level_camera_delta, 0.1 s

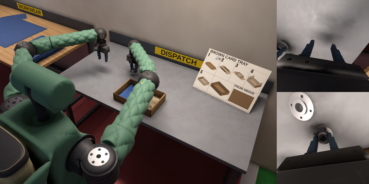R -15 1010 1437, 0 100 0, 79 0 -62, 32. L -254 933 1460, 0 100 0, -83 0 55, 57. Base. Camera 1054, 1 65 76, 100 -2 0

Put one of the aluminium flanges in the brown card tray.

R500488499500500500469 L500500500 B500500500
